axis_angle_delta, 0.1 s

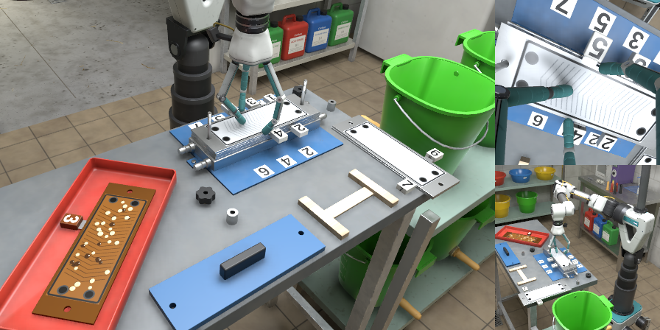R 462 -245 60, 0 5 -100, 24 97 5, 59, tips 0 -13 193, 46 11 199, -46 11 199. Base. Camera 987 -841 587, -51 58 -63, 72 69 7

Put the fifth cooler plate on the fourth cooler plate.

position: 0.0 -0.4 0.1; rotation: -0.98 0.21 0.00 5.7; gripper: 4.8; thumb: 0.0 -2.8 0.6; index: -1.0 0.5 0.0; middle: 1.0 0.5 0.0
base: 0.0 0.0 0.0
